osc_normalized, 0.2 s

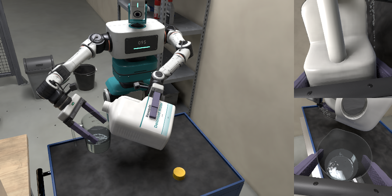R 618 -378 95, 38 64 -67, 86 -51 0, 115. L 740 -211 170, 83 -52 -23, -32 -9 -94, 117. Camera 1402 -528 791, -75 35 -56, 39 92 4

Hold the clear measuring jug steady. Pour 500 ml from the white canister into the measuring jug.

[0.000, 0.000, 0.000, 0.000, 0.000, 0.000, -0.64, 0.000, 0.000, 0.000, 0.000, 0.000, 0.000, -0.68]
